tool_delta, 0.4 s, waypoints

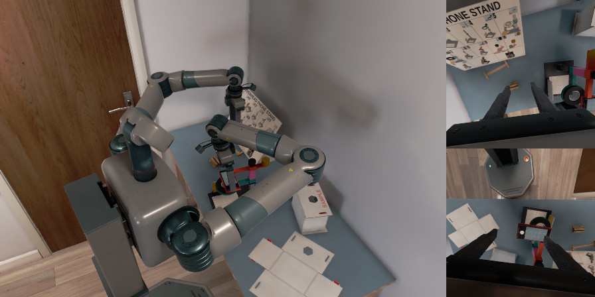R 0 1016 983, 12 99 4, -28 0 96, 128. L 38 1030 1341, 0 100 0, 32 0 -95, 57. Base. Camera 1317, -1 66 75, 100 2 0

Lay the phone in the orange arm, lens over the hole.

R507471485501500499500 L500500501500500500500 B500500500
